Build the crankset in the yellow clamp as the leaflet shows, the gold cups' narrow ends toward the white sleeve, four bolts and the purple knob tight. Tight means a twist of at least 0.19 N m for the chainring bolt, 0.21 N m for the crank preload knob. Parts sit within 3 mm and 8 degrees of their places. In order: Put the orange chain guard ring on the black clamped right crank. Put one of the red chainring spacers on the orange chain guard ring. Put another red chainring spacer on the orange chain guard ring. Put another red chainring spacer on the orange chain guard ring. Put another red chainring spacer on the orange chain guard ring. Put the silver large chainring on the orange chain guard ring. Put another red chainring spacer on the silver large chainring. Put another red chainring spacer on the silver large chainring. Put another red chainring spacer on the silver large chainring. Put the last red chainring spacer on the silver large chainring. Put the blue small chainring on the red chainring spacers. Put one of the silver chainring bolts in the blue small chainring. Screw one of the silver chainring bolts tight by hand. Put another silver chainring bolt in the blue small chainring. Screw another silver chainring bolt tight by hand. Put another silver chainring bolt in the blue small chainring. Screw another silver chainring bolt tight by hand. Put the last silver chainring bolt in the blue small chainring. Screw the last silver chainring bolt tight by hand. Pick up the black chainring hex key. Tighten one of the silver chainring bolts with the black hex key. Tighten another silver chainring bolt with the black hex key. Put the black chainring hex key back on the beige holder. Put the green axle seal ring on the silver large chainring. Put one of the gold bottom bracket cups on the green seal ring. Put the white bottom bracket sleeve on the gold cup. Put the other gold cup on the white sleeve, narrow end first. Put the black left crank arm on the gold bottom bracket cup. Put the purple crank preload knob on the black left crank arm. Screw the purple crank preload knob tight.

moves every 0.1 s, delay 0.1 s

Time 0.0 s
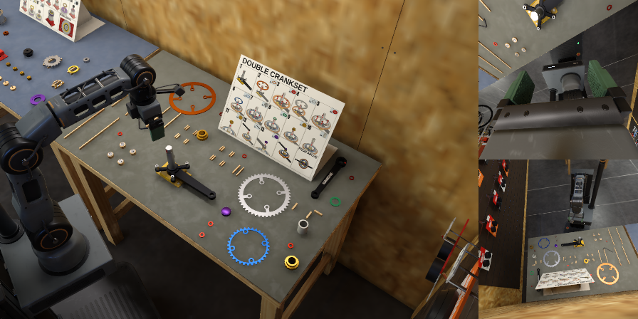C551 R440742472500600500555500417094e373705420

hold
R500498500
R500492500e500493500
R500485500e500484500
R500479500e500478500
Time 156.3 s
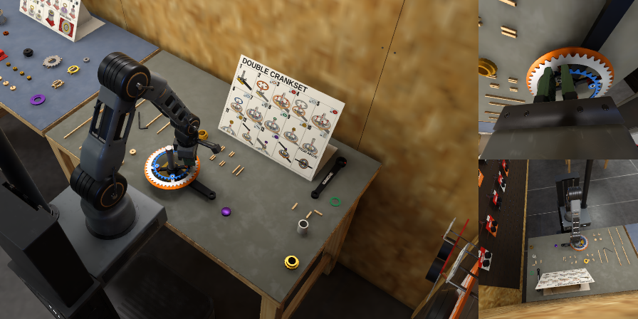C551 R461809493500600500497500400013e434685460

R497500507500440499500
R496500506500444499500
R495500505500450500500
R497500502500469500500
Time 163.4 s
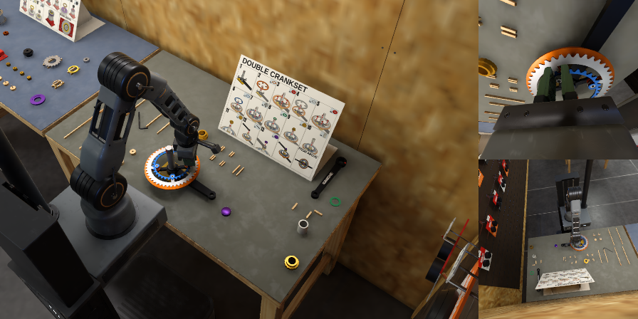C551 R461809493500600500498500400013e434685460

R497500508500440500500
R496500506500443500500
R495500504500450500500
R497500502500469500500
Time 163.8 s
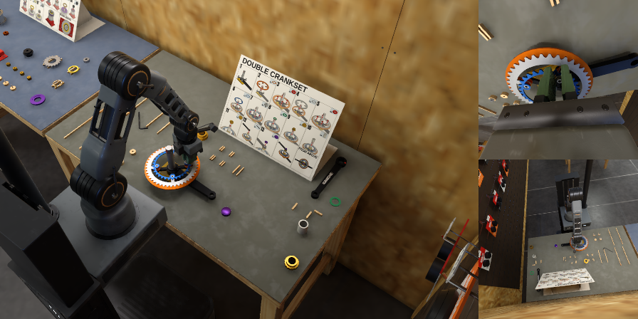C551 R460809496500600500574500433013e433685462

hold
R500500500
hold
R500500500500500500486
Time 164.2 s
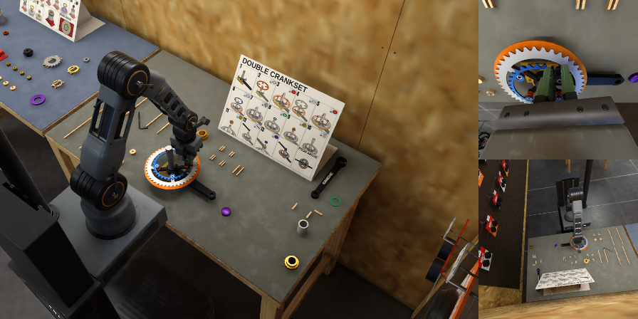C551 R459809497500600500590500456013e433685462

hold
R500500499500503500500
R501500498500516500500
R503500498500531500500
R504500496500544500500
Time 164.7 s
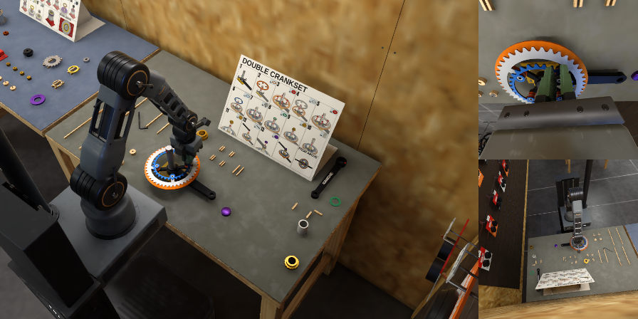C551 R459809496500600500585500448009e433685462

R505500495500554500500
R504500494500559500500
R503500493500560500500
R501500492500560500500
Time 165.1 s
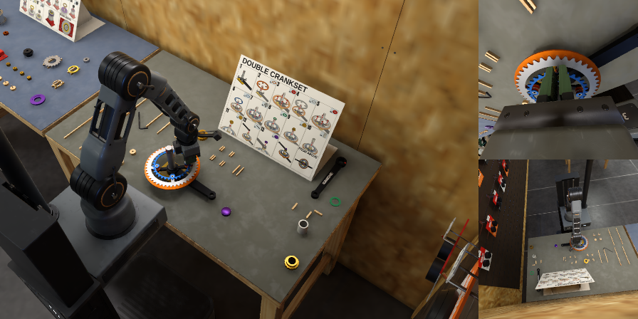C551 R460809494500600500528500404007e434685461

R500500492500559500500
R498500492500556500500
R497500493500550500500
R498500495499531500500
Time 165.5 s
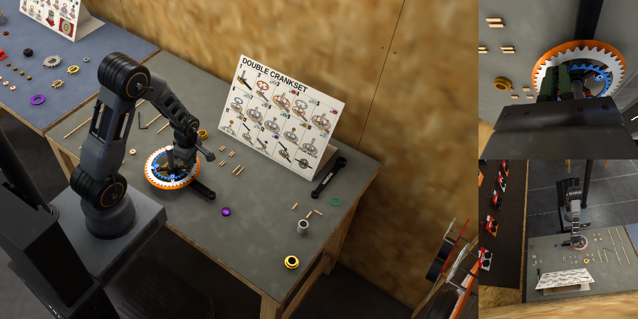C551 R460809491500600501439500421007e433684459

hold
hold
R501500498500500500500
hold
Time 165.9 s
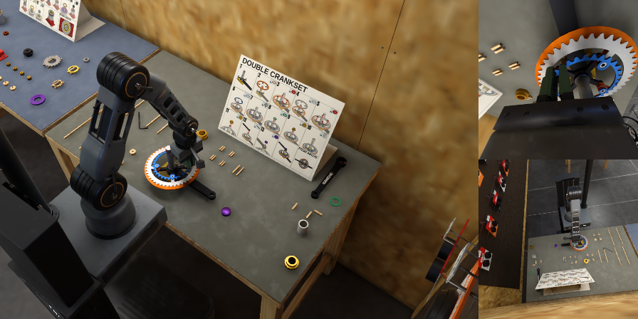C551 R459809491500600500425500434007e433684459

hold
R500500500500500500500
hold
hold
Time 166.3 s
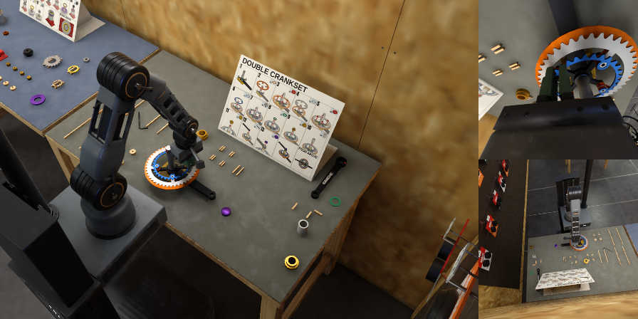C551 R459809491499600501424500435007e433684459

hold
R501500499500499500510
R501500498499496499507
R502500499499484499500
R503500501500469500500
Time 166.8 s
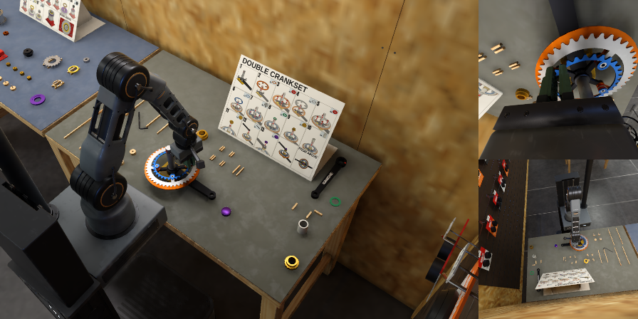C551 R459809491500600500426500433008e433684459

R503500505500455500500
R503500507500446500500
R502500507499442500500
R500500507499440500500
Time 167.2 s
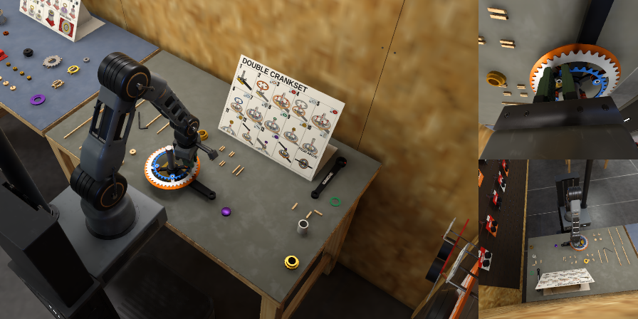C551 R461809493500600500487500401014e434685460

R498500508500439500500
R497499508500440500500
R496499506500444500500
R495500504500451500500
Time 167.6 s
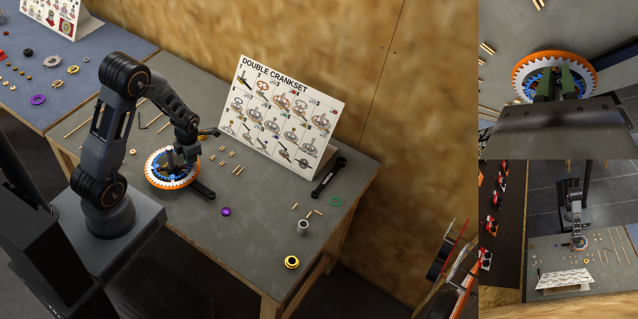C551 R460809496500600500567500426014e433685462

R496500502500469500500
R499500500500488500500
R500500500
hold
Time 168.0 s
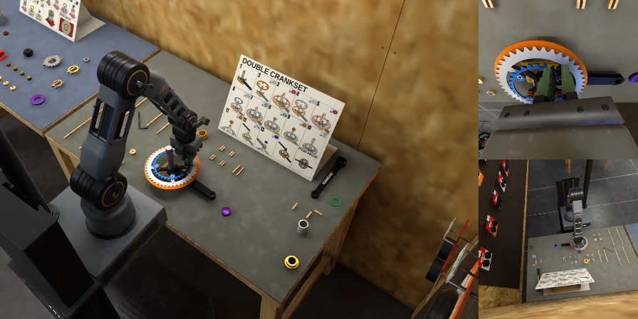C551 R459809497500600500590500456014e433685462

R500500500500500500486
hold
R501500499500503500500
R502500499500516500500
R503500498500531500500
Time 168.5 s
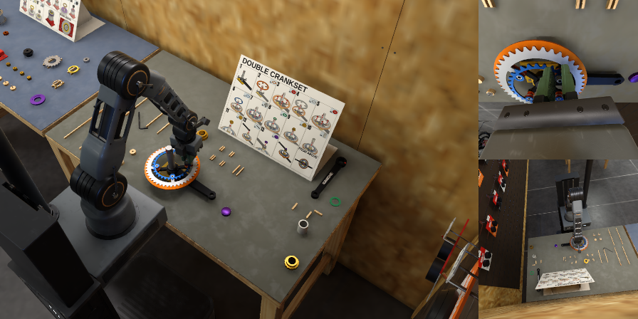C551 R459809496500600500588500452010e433685462

R504500496500545500500
R504500494500554500500
R503500493500558500500
R502500492500560500500
